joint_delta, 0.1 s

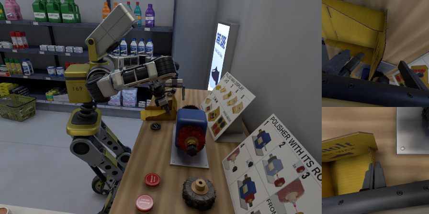R joints 112 15 -123 118 -110 64 -67, 418 -48 51, 43 -4 -90, -9 -100 0, 1. L joints 86 34 -86 92 -74 69 -40, 468 37 110, -4 -50 -87, 100 -9 0, 110. Torso joints 362. Base. Camera 150 -1043 600, 19 88 -44, 98 -19 4

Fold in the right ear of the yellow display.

R500500500500500500500539 L500501500498501501497460
